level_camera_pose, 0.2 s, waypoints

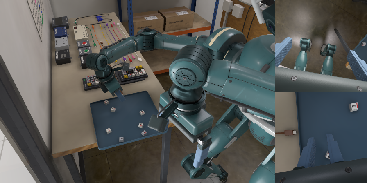R -96 608 699, 32 94 15, 45 -1 -89, 23. L 82 418 313, 0 100 0, -53 0 85, 110. Base. Camera 1465, -2 64 77, 100 4 0
R476652425532594515545499411023 L521605328500600500447500585110 B500500500

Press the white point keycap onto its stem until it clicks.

R472652410531594516548499413023
